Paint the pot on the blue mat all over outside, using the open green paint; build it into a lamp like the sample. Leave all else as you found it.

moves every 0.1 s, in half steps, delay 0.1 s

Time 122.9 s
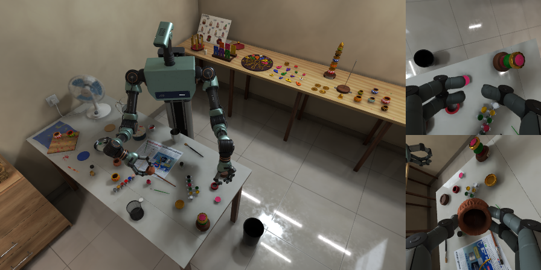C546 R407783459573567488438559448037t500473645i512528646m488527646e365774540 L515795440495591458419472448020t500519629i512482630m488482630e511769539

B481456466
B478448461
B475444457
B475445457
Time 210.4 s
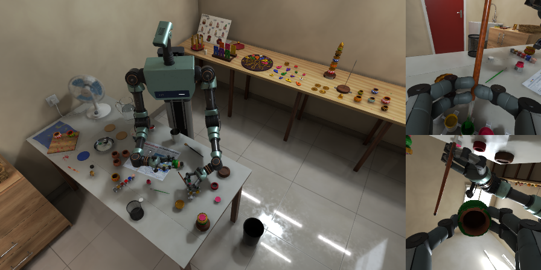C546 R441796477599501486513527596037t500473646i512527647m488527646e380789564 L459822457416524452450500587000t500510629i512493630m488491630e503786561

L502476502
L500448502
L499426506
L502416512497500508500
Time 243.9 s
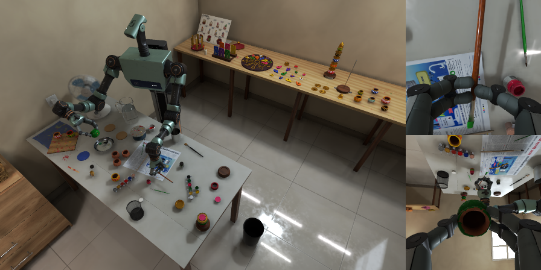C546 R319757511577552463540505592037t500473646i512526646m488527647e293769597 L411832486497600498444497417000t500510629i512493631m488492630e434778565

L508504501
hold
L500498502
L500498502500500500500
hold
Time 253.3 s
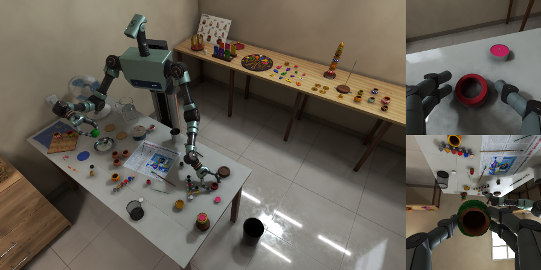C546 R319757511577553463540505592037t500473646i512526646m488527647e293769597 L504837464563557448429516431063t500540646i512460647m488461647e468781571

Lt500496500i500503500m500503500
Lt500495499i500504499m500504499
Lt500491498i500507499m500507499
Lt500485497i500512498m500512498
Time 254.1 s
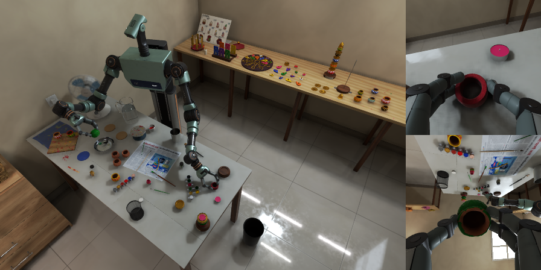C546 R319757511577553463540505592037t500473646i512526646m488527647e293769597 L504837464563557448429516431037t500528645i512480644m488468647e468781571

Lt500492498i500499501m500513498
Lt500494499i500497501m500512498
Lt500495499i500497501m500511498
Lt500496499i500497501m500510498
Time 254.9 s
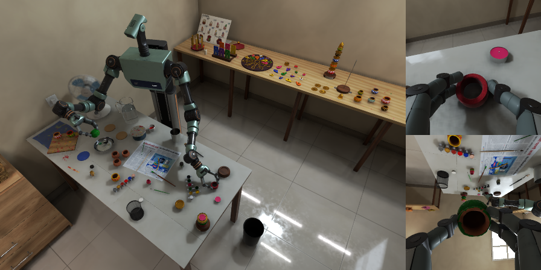C546 R319757511577553463540505592037t500473646i512526646m488527647e293769597 L504834464563557448429516431040t500529645i512477646m488468647e468782572

L500452502t500492498m500512498
L500466502t500491498i500502500
L500482502m500511498
Lt500493498m500510498
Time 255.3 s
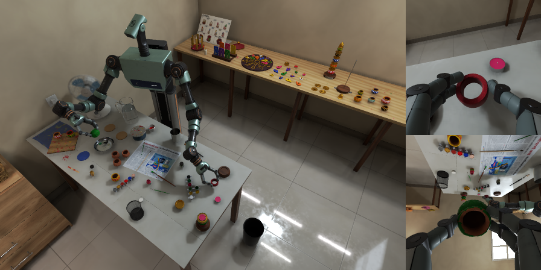C546 R319757511577553463540505592037t500473646i512526646m488527647e293769597 L504826464563557448429516431039t500529645i512478646m488468647e471781573

Lt500494499i500499500
Lt500495499i500498500m500509498
L500496502
R499488504e500488498 L500486502t500495499i500498500e497488496
R499472504e500472498 L500472502i500499500e497472496
R499458504e501458496 L502458502t500493499i500501500m500510498e497460496
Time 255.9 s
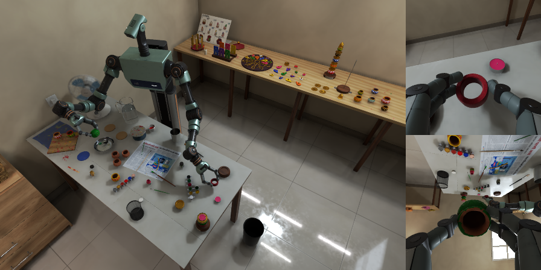C546 R319757511577553463540505592037t500473646i512526646m488527647e293768597 L504825464563557448429516431040t500529646i512476646m488468647e472781573

R500454502e503456496 L501454504t500492498m500511498e497456496
R500462502e502462498 L499462504e495460495
R502476502e502476498 L500476502m500510498e495474495
Lt500493498
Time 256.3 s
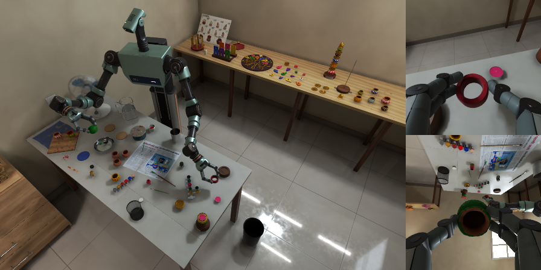C546 R319749511577553463540506592037t500473646i512526646m488527647e293759597 L504817464563557448429516431039t500529646i512477646m488469647e472772573

R500498502 Lt500494499
L500498502i500499500m500509498
Lt500495499
hold
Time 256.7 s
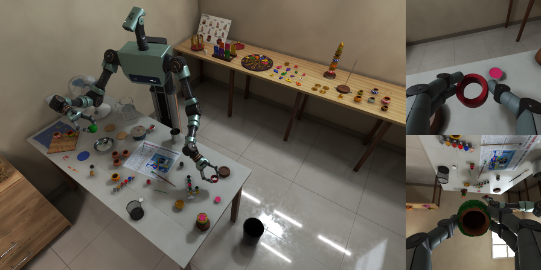C546 R319747511577553463540505592037t500473646i512526646m488527647e293759598 L504816464563557448429516431039t500529646i512477646m488468647e471771573

L505498525500504498500
L510504560502510498500
L515512585502512498500t500493498i500501500m500510498
L516516591500508500500m500511498
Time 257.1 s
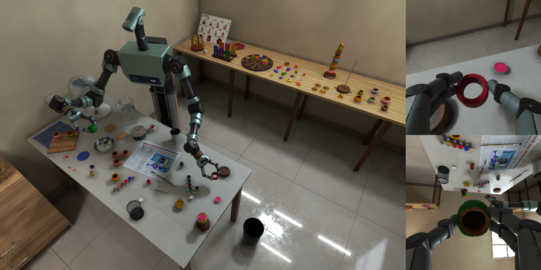C546 R319747511577553463540505592037t500473646i512526646m488527647e293759598 L505816470562557446427518434040t500529646i512477646m488469647e476773580

L516522589498504500500
L516526589
L513526581
L514526577500500502500
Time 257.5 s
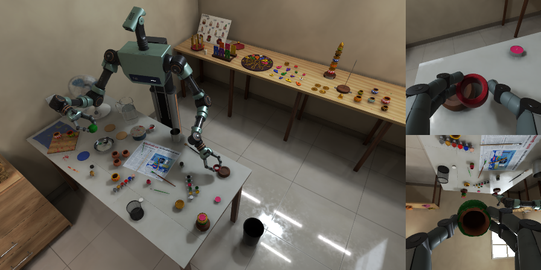C546 R319747511577553463540505592037t500473646i512526646m488527647e293759598 L509822491560557444424518437039t500529645i512477646m488469647e487773599

L511516554
L505506525
hold
hold
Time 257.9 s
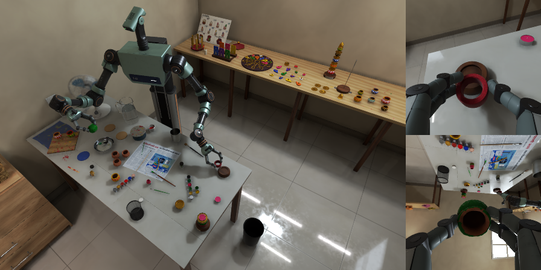C546 R319747512577553463540506592037t500473646i512526646m488527647e293759597 L510825500559557443424517437039t500529645i512477646m488469647e493771608

hold
hold
L506498499
L515498492
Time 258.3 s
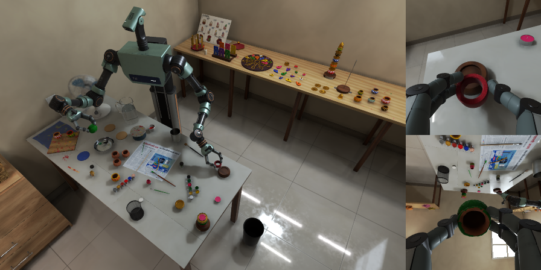C546 R319747511577553463540505592037t500473646i512526646m488527647e293759597 L510825499559557443424517437039t500529645i512477646m488469647e493771608

L527500481502500500500
L538502473
L540506471502500500500
L536510475502500500500
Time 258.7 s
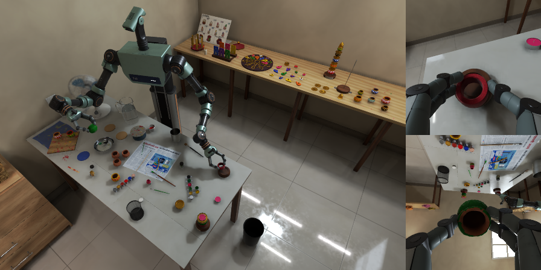C546 R319747511577553463540505592037t500473646i512526646m488527647e293759597 L516826495559558444424517437039t500529645i512477646m488469647e494770604

L522514485
L509520495
L500518502
L499510504
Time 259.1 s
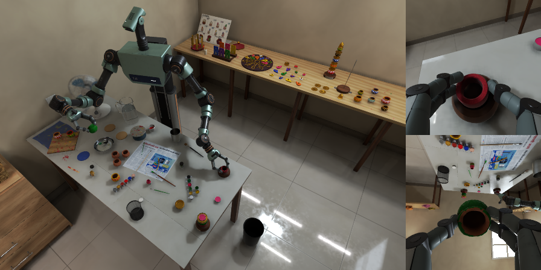C546 R319747511577553463540505592037t500473646i512526646m488527647e293759597 L521830491559559445424518438039t500529645i512477646m488469647e493770599

L500506502
L500504502
hold
hold
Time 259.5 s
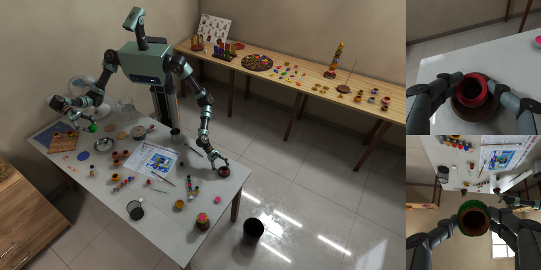C546 R319747511577553463540505592037t500473646i512526646m488527647e293759597 L521831491559558444424518438039t500529645i512477646m488468647e492771599

Lt500497500m500505499
Lt500501500m500501500
L501504504t500502500i500498500m500499500
Lt500503500i500497500m500498500
Lt500505500i500495500m500497500
Lt500510501i500488501m500493500
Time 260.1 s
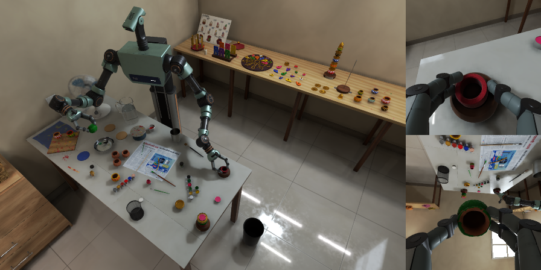C546 R319747511577553463540505592037t500473646i512526646m488527647e293759597 L521831491559558444424517438041t500529645i512476646m488466647e492771599

Lt500516501i500485501m500490500
Lt500518501m500494500
Lt500518500i500492500m500498499
Lt500509500
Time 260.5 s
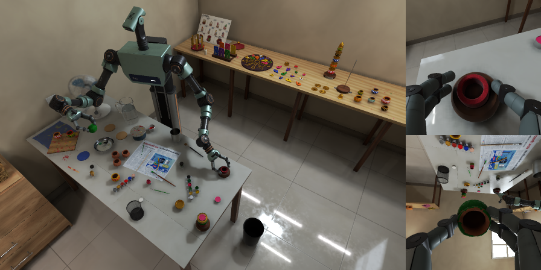C546 R319747511577553463540506592037t500473646i512526646m488527647e293759597 L521832492559558444424518437063t500540646i512463647m488458647e492771599

Lt500499500
Lt500495500
Lt500494500i500499500
hold
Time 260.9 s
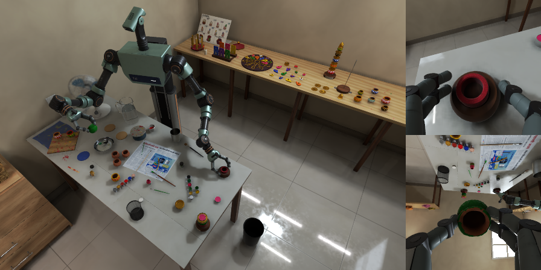C546 R319747511577553463540505592037t500473646i512526646m488527647e293759597 L521832492559559445424518438070t500546645i512460647m488459646e492771599

L500492502
L500482502
L500464502
L498446502
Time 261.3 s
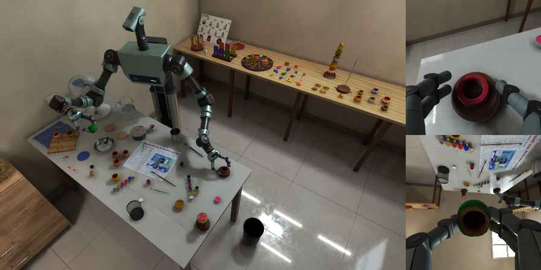C546 R319747511577553463540505592037t500473646i512526646m488527647e293759597 L521830492559559445424518438067t500543645i512459647m488459646e493770599

L490430501502498500500
L474422497504496497500
L463422493505496495500
L459426492505494495500
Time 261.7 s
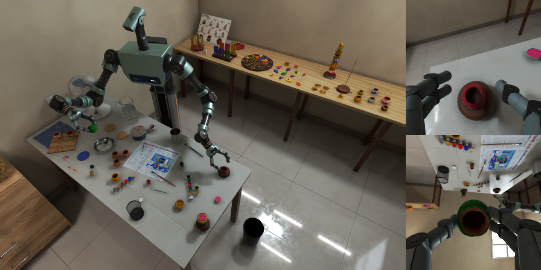C546 R319747511577553463540506592037t500473646i512526646m488527647e293759597 L518817491560559446425520437067t500543645i512459647m488459646e498767599

L464438495504494497500
L476458497504496497500
L488478500
L494490501
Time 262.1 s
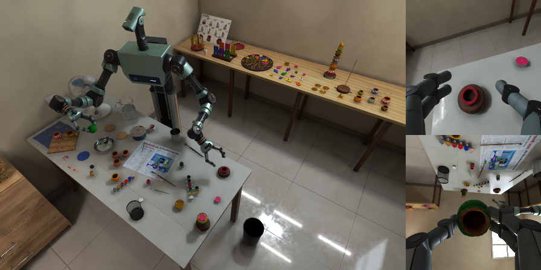C546 R319747511577553463540505592037t500473646i512526646m488527647e293759597 L511804490564559451428524435067t500543645i512459647m488459646e495768596

hold
hold
hold
B500502500
B500507501
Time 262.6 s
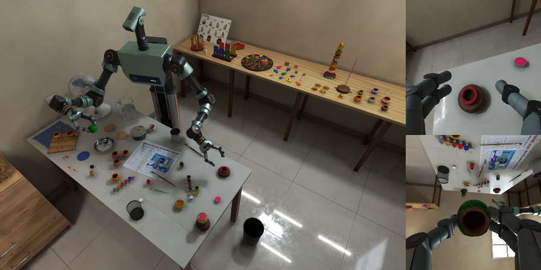C546 R319747511577553463540505592037t500473646i512526646m488527647e293759597 L510803490564559451428525435067t500543645i512459647m488459646e495768595

B501515503
B502523506
B502531507
B502539509
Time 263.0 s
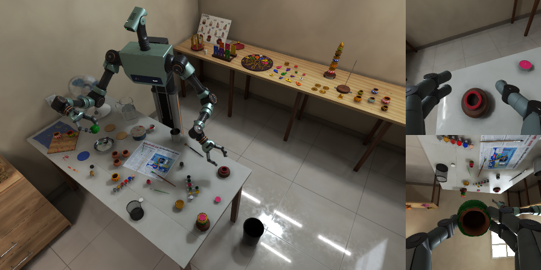C546 R324747509577552464539505592037t500473646i512526646m488527647e299759595 L516803489565558451429525435067t500543645i512459647m488459646e500768594

B502546510
B503550511
B503555512
B503561514
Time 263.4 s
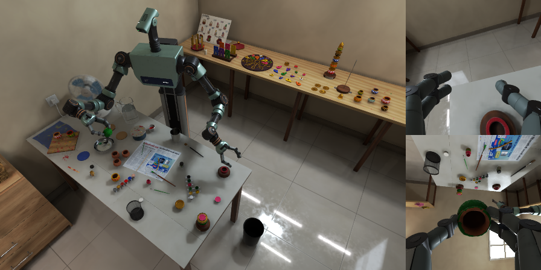C546 R344747502578552466537505593037t500473646i512526646m488527647e319759586 L536803487566559453430525433067t500543645i512459647m488459646e520768592

B503565515
B503568516
B503569516
B503573517
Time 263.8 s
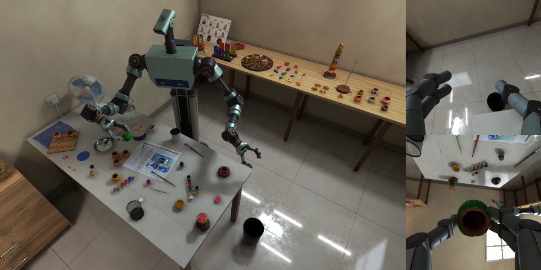C546 R380747491580553470532505594037t500473646i512526646m488527647e347759575 L572804486568559456433525430067t500543645i512459647m488459646e548768589

B504573516
B504571516
B503570516
B503566515
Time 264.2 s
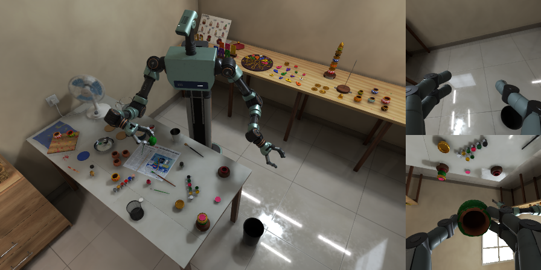C546 R418747482581553474528505596037t500473646i512526646m488527647e381759564 L610804486570559460437525426067t500543645i512459647m488459646e581768588

B503563514
B503559514
B502555513
B502549511
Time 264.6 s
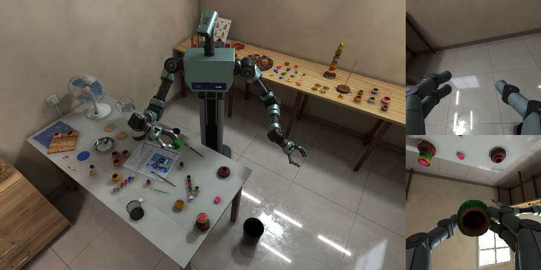C546 R452747475582553477523505597037t500473646i512526646m488527647e411759555 L644804487572559463440525424067t500543645i512459647m488459646e610768589

B503544510
B503538508
B502529506
B501521505
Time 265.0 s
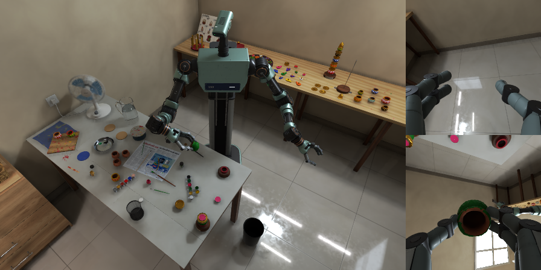C546 R476747471583553480520506598037t500473646i512526646m488527647e432759550 L667804489573559465443524422067t500543645i512459647m488459646e630768589

B500513503
B500506502
B502506503
B506515507
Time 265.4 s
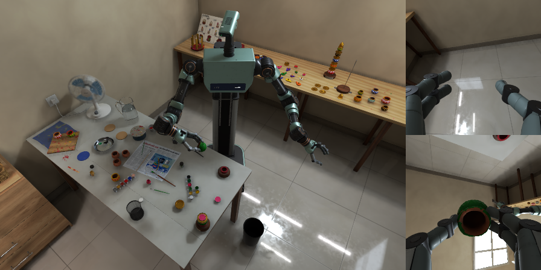C546 R483747470583553481519505598037t500473646i512526646m488527647e439759549 L675804490573559466443525421067t500543645i512459647m488459646e637768590

B511528513
B516540519
B519548523
B521555526
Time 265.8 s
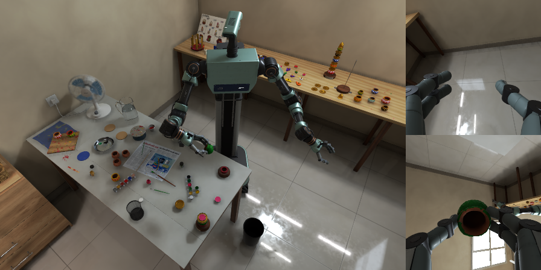C546 R497747464584552484516505599037t500473646i512526646m488527647e452759541 L688803491575558468447525419067t500543645i512459647m488459646e647768589

B522558528
B523561529
B522560529
B521556527
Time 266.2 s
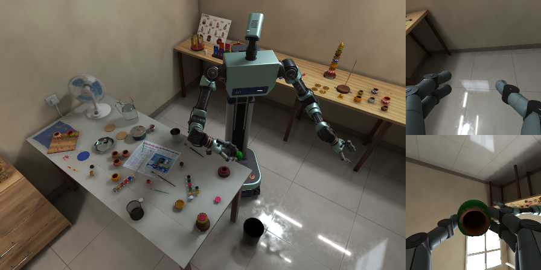C546 R535747452585552491508505600037t500473646i512526646m488527647e483759525 L723803495577559475453525415067t500543645i512459647m488459646e674768589

B518548524
B516541520
B512531515
B507519510
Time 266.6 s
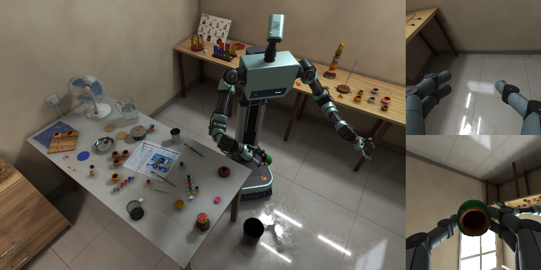C546 R570747444585553497500505600037t500473646i512526646m488527647e511759513 L754804500578559480459525412067t500543645i512459647m488459646e697768591

B503508504
hold
hold
hold
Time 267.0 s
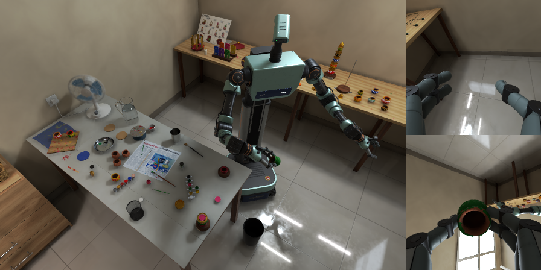C546 R578747443585553498499505600037t500473646i512526646m488527647e518759511 L761804502579559482461525411067t500543645i512459647m488459646e703768592

hold
hold
hold
hold
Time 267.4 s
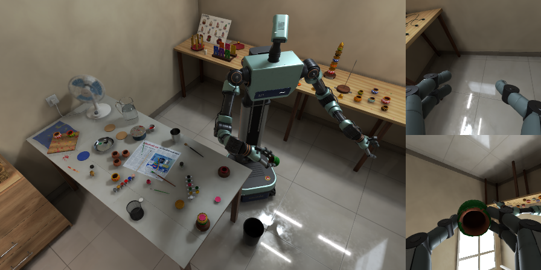C546 R577747443585553498499505600037t500473646i512526646m488527647e518759511 L760804502579559482461525411067t500543645i512459647m488459646e702768592

hold
hold
R498500502502504500500
R498502502506510501500
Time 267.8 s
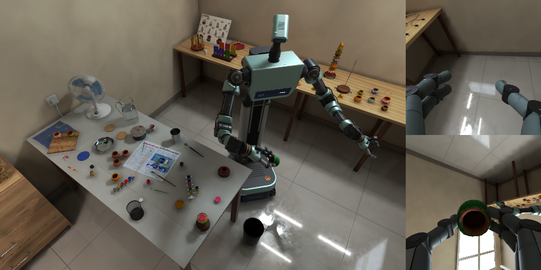C546 R577747443585553498499505600037t500473646i512526646m488527647e518759511 L760803502579559482461525411067t500543645i512459647m488459646e702768592

R498504500512518504500
R496506499518524504500
R494508499522528503500
R494508501522530503500
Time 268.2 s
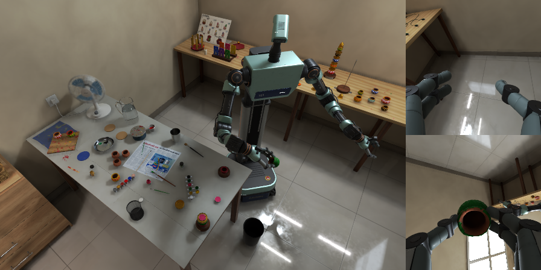C546 R576748442583555493511497599037t500473646i512526646m488527647e517760513 L760804502579559482461525411067t500543645i512459647m488459646e702768592

R494508501520532501500
R494508501520532501500
R491508505520532499500
R491508505521532497500
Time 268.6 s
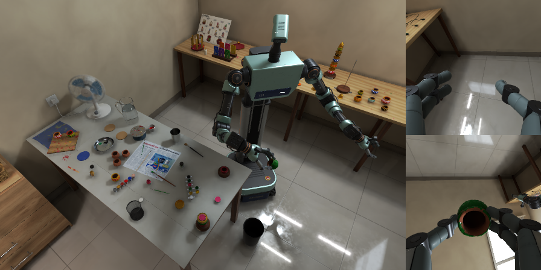C546 R575751442580557482533482593037t500473646i512526646m488527647e515763516 L760804502579559482461525411067t500543645i512459647m488459646e702768592

R491508507521530497500
R493508507519530494500
R491508507519532494500
R491508509519532492500
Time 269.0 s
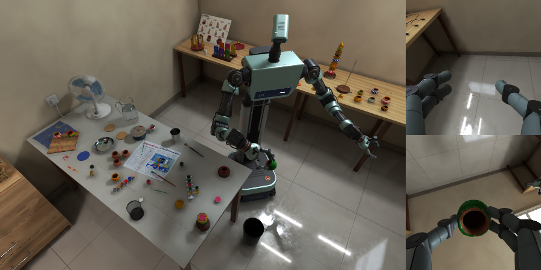C546 R574753442576559473553468578037t500473646i512526646m488527647e513765521 L760804502579559482461525411067t500543645i512459647m488459646e702768592

R490508511519530492500
R488510511519530492500
R488510511519530491500
R488510513520532489500
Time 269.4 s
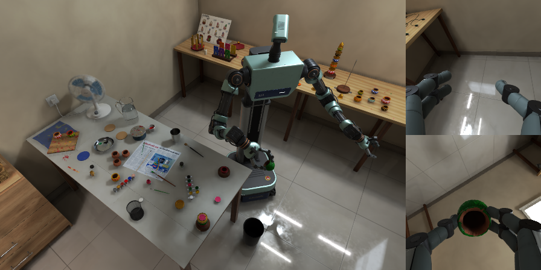C546 R572755444572559464567454559037t500473646i512526646m488527647e510768526 L760804502579559482461525411067t500543645i512459647m488459646e702768592

R488510515520530489500
R486510514520530489500
R486510512520530489500
R486512514520530487500
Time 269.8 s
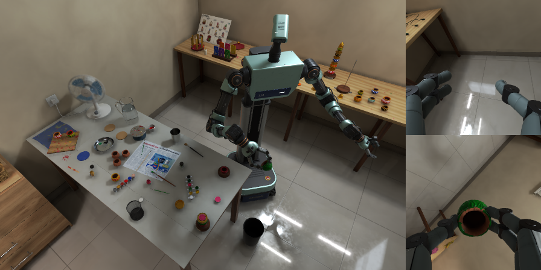C546 R569758446568559456573442535037t500473646i512526646m488527647e506769532 L760804502579559482461525411067t500543645i512459647m488459646e702768592

R486512516518530486500
R486512516518528486500
R486512516520530487500
R486512516520530487500
